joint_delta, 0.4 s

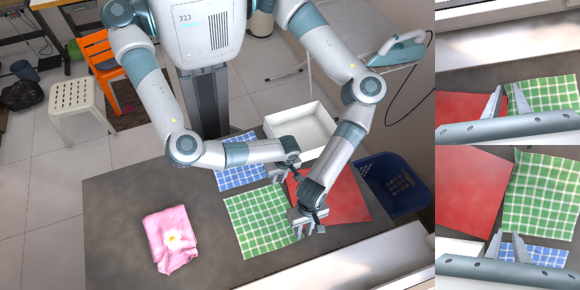R joints 66 -6 -104 77 -111 74 -93, 492 159 60, -1 0 -100, 3 -100 0, 27. L joints 69 26 -100 75 62 -60 62, 712 168 62, 24 1 -97, 3 -100 0, 30. Torso joints 808. Base. Camera 865 -131 1048, -53 9 -85, 27 96 -7

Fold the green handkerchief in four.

R470492482455482468481500 L474482488453491537491500 B500500500
